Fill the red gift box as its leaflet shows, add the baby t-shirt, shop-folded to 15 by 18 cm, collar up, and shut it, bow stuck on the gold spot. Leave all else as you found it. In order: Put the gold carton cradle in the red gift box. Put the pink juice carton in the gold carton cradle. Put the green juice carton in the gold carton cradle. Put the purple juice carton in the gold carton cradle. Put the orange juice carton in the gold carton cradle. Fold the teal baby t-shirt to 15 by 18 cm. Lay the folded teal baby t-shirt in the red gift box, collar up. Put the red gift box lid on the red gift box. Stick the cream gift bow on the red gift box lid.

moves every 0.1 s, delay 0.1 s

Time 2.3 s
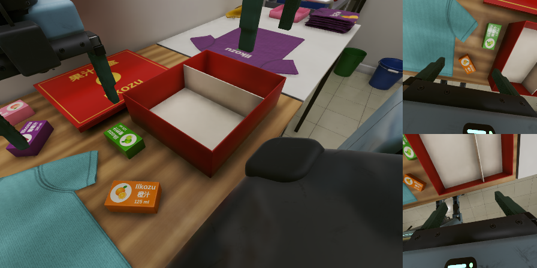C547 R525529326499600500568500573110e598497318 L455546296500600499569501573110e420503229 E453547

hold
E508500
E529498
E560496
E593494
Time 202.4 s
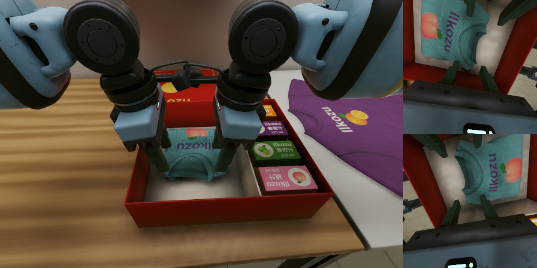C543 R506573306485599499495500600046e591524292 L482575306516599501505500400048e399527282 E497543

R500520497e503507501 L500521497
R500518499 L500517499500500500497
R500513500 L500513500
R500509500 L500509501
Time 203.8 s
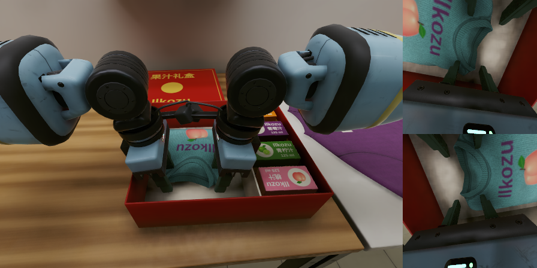C543 R507584304484599500495500600046e591528292 L482586304516599501505500400045e398532283 E497543

R501501495 L501501495
R501501495 L501500495
R501500496 L502501494
R501500496 L502501494
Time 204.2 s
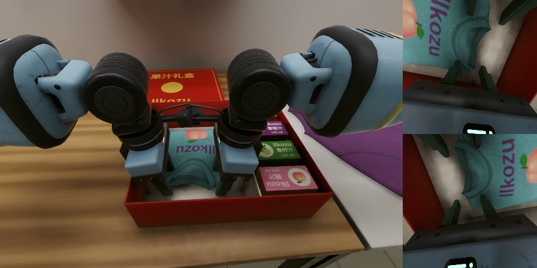C543 R507584302484599500495500600046e592528292 L482586302516599501505500400045e398531283 E497543

R501500496 L501501495
L501500497
hold
hold
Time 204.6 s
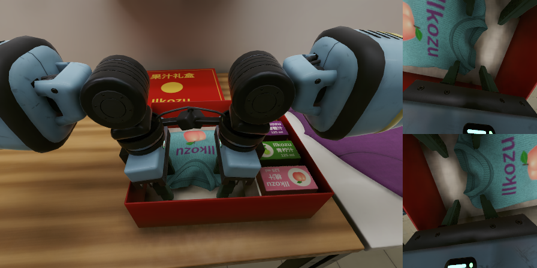C543 R507584301484599499495500600046e593528292 L483586300516599501505500400045e398531283 E497543

L500501500
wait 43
R500501500497500500500 L500500500497500500500
R500502500494500500500 L500499500494500500500
R501502499493500500500 L500499499493501500500
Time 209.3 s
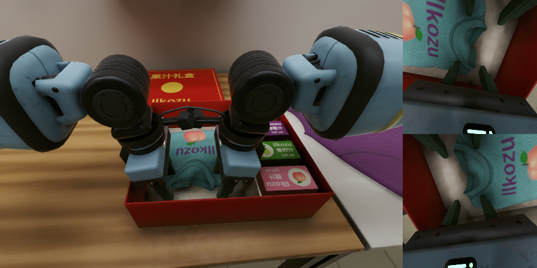C543 R507584301484599497495503600046e592529292 L483586300516599498505497400045e399531283 E497543

R501502498494500500500 L500500499493501499500
R501501497495501500500 L501500497494500499500
R501501495495501500500 L501500497496500500500
R501501496 L501500497
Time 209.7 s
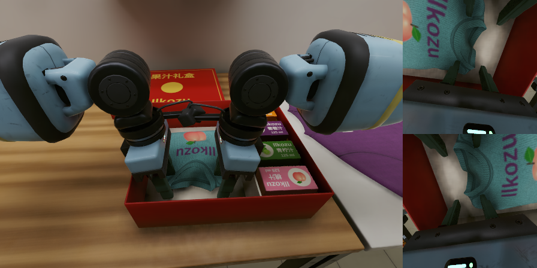C543 R508584300484598489495511599046e592530292 L483585300517598489505489401045e399533284 E497543

L501501498499500500500
L500501499
hold
hold
hold
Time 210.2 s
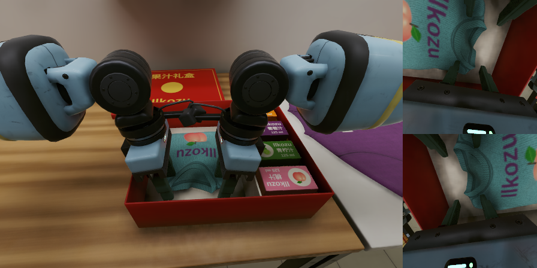C543 R508584299484598487496512599046e592531292 L483585299517598488505487401045e399533284 E497543

hold
L500501500
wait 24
R500498499 L500497500
R500494499501500499500e500494499 L500493500501500500500
R500489500502500500500e499489498 L500488500502500500500
R500484500502500500500 L500484500502500501500
R501479502503500500500 L500480501504500501500
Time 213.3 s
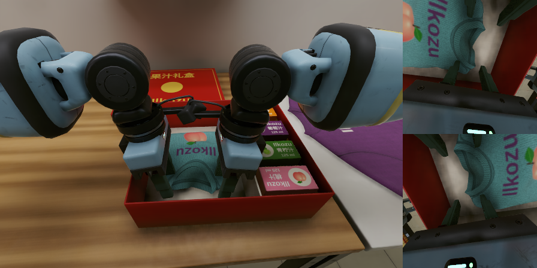C543 R508581299484598489496511599046e592527292 L483581299517598490505489401045e400530283 E497543

R501477503505500500500 L499478502505500500500
R503474506506500500500 L496474505505500500500
R505473507505500500500 L494473507505500500500
R509474509504500501500 L491473508504500500500e494484492
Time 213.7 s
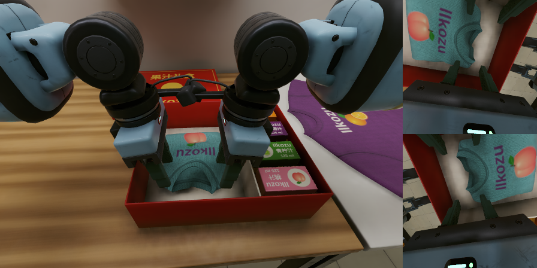C543 R509572301484599495495504600046e593523290 L482573300516599496505495400045e399526282 E497543

R512475510e508488492 L487474508503500500500
R513479509501500500500 L486479508
R512484508 L486484507
R509491506 L490491504
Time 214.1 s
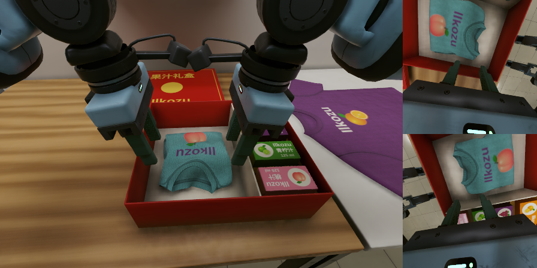C543 R513561304484599499495500600046e596518287 L477562304516599501505500400045e396520279 E497543

R505495503 L495496502
L498499500
hold
L500500500
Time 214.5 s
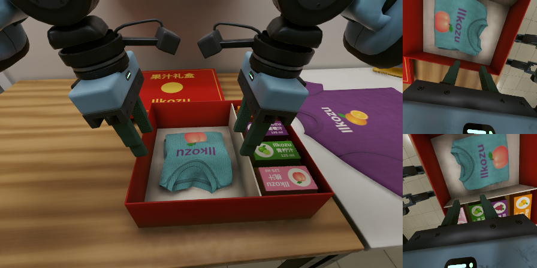C543 R516558306484599499495500600046e598518286 L474559305516599501505500400045e394520278 E497543

hold
R500501499500500500490
R497503498499500499500
R493507496497500498483
R487512493494500497500
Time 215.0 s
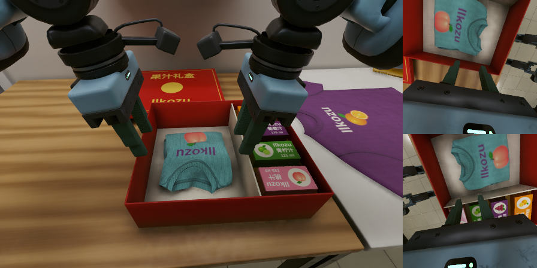C543 R515559305484599499495501600036e597518287 L474559305516599501505500400045e394520278 E497543

R482517491493500496488
R481523490492499496500
R483527489491499496488e478510511
R488528491491500496500e482511509
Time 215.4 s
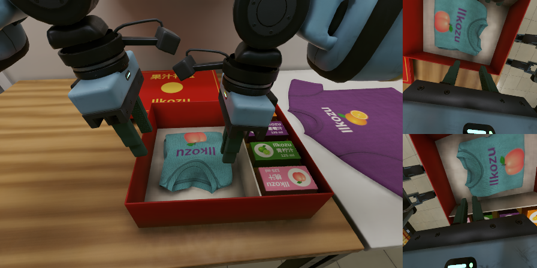C543 R508567301490599487495513599005e587522292 L474559305516599501505500400045e395520278 E497543

R492528493493500496500e485513508
R496527495494499497500e490516507
R498524497496499498500e494514505
R500519499e497510503
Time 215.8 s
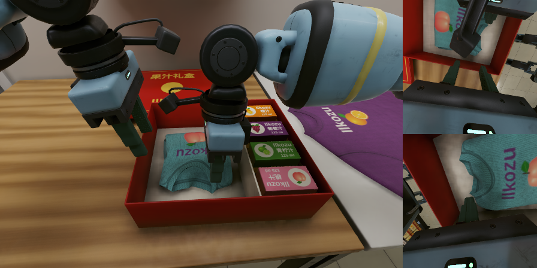C543 R505578299496597477495523597000e582526295 L474559305516599501505500400045e395520278 E497543

R500515500499500500500e501506501
R500510500e500505501
R500508500
R500504500
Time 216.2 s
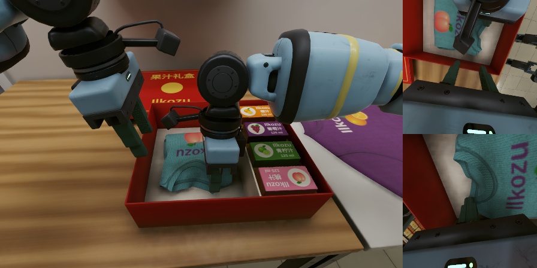C543 R504585298496597475495525597000e582530296 L474559305516599501505500400045e395520278 E497543

hold
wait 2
R500502500
R501502498
R501502496
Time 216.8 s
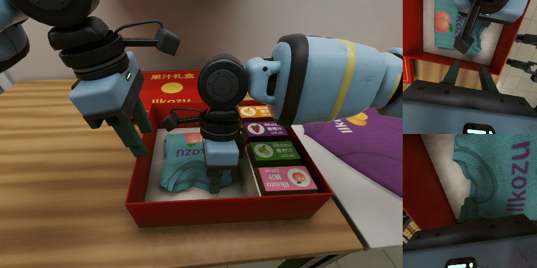C543 R504586299496597475495525597000e582531296 L474559305516599501505500400045e395520278 E497543

R502502495
R502502494
R502502493
R502502493
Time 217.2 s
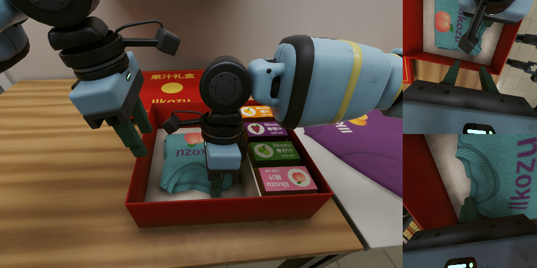C543 R505586296496597475495525597000e583530295 L474559305516599501505500400045e395520278 E497543

R502502493
R502502494
R502502494
R502502494
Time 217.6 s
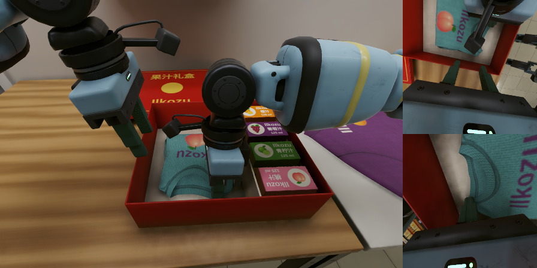C543 R506586294496597475495525597000e584530295 L474559305516599501505500400045e395520278 E497543

R502502495
hold
R501502498
hold
hold
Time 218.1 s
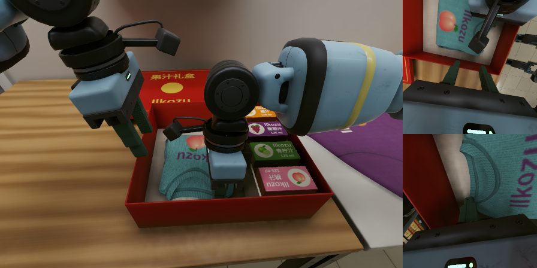C543 R506586293496597475495525597000e585530295 L474559305516599501505500400045e395520278 E497543

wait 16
R501498499
R501494499
R500487499
R500480500501500500510e501487497
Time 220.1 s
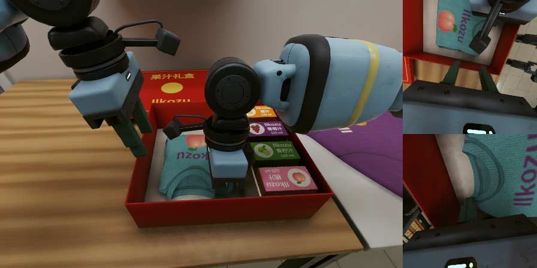C543 R506583292496597475495525597000e585529295 L474559305516599501505500400045e395520278 E497543

R500474502503500500508e501480495
R500470505506500500508
R501468508508500500500
R502468512508500501518 L499500501500500500503
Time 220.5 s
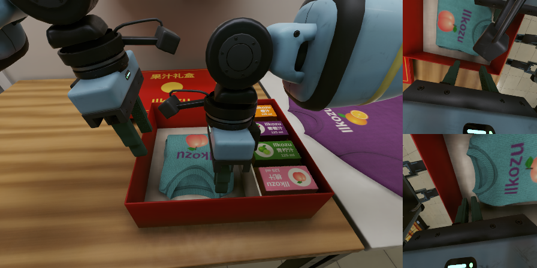C543 R507570294496598483495517598014e585520292 L474559305516599501505500400045e395520278 E497543

R507469518508500500500 L496500505501500501500
R512470524508500500512 L492500510501500501504
R516475529509500500500e510488492 L486499516502500502500
R518483531509500500506e510489492 L482499521502499503503
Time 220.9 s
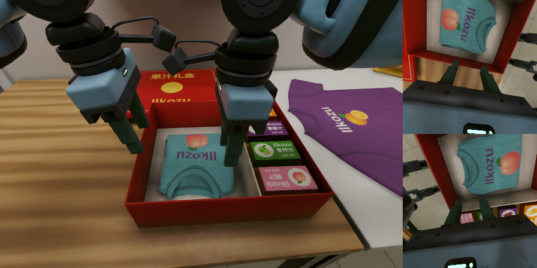C543 R510559302495600494495506600038e587516290 L472559308515599502504501400051e394520277 E497543

R518491530506500499500e510497495 L481498524503499503500
R519497529504500500506e509503498 L480498524503500502503
R520500529504500500500 L480498523503500502500
R521500529504500500505 L481498523502500503504
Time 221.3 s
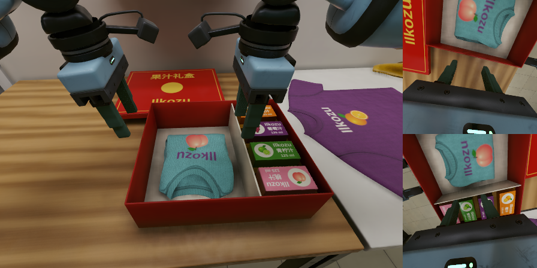C543 R520555317496600503495497600050e593515287 L463558319511599506505506400057e392521276 E497543

R521500529503500499500 L481499523502500503500
R523499530503500499506 L481499523503500503503
R524500531504500500500 L480498523503499503500
R525500531504500500506e508503497 L480498523503499503504e501497500
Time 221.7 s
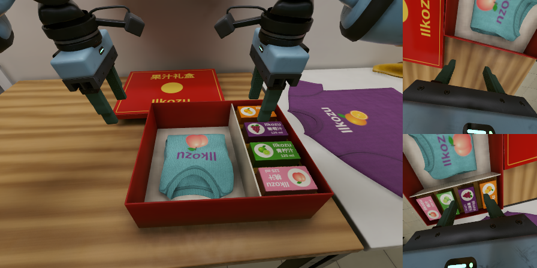C543 R528555328496600507495493600061e595517287 L455558328507599509505509401064e392521276 E497543

R526500532504500500500e506501497 L481498523503500503500e501497500
R526499532504500500503 L482498522503500502500e502499501
R522500526 L485498519502500502500e502500501
R517500519502500500500 L489499514502500502500
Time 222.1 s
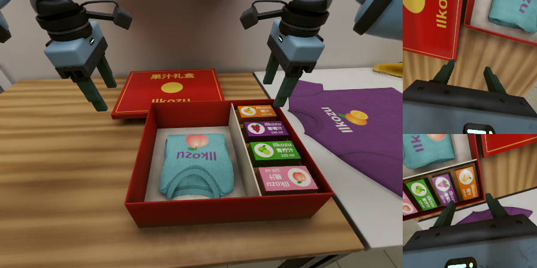C543 R540555343496599512495487599070e598518286 L446556339503599513505513401068e393521277 E497543

R509500510 L494499507
hold
hold
hold
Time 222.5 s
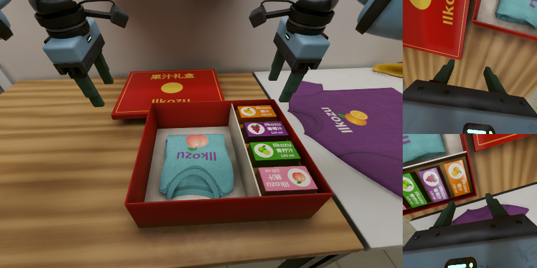C543 R542555346496599514495486599070e599519286 L445556341502599514505514401068e393521277 E497543

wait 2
B503503501
B512509502
B523517504
B531524505
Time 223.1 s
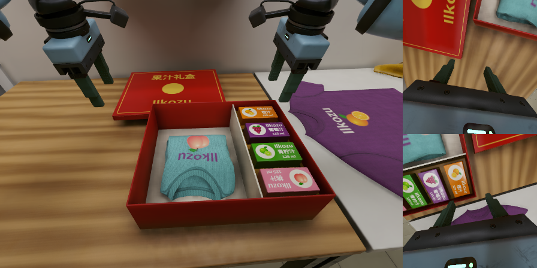C543 R542555346495599514495486599070e597519289 L445556341502599515505515401068e391521279 E497543

B533525505
B528521504
B517512503
hold
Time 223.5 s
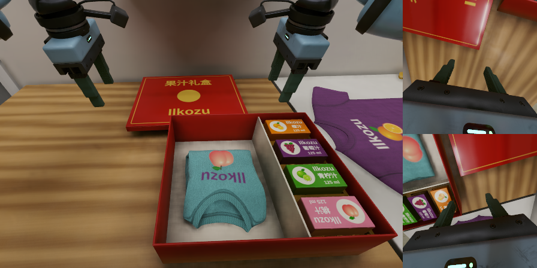C543 R542555345496599513495486599070e599519286 L445557341503599514505514401068e394521277 E497543

hold
hold
hold
hold
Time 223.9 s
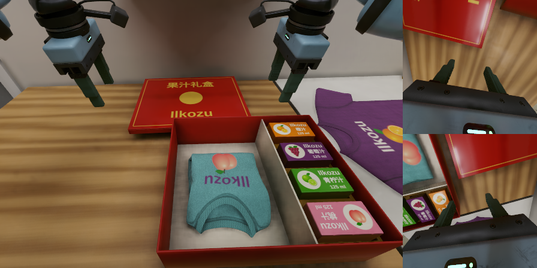C543 R542555346496599514495486599070e599519286 L445556341502599514505514401068e393521277 E497543

hold
hold
R497505508 L499506505
R493512517500499499500 L497513511500499500500
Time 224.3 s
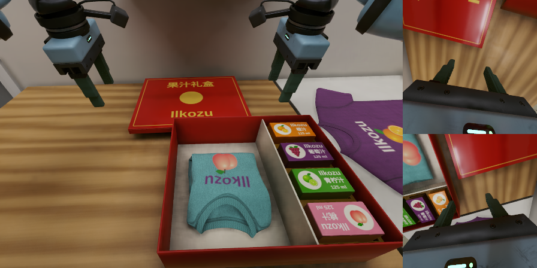C543 R542555346496599514495486599070e598519287 L445556341502599514505514401068e393521278 E497543

R493520520 L498520515
R495525519 L500524517
R497528516 L503528516
R497530514 L503530515
